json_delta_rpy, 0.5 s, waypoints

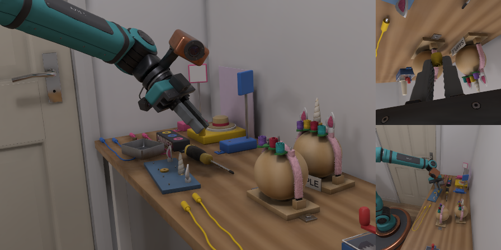R 611 111 128, 36 -60 -72, 86 52 1, 14. Base. Camera 130 -716 352, 47 85 -23, 87 -49 -6

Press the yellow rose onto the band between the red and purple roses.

{"arm": {"position": {"x": 24.3, "y": -125.4, "z": 33.3}, "rotation": {"roll": -0.3, "pitch": 0.2, "yaw": -19.0}, "grip": 0.00}, "base": {"forward": 0.0, "left": -0.1, "turn_left": 0.0}}
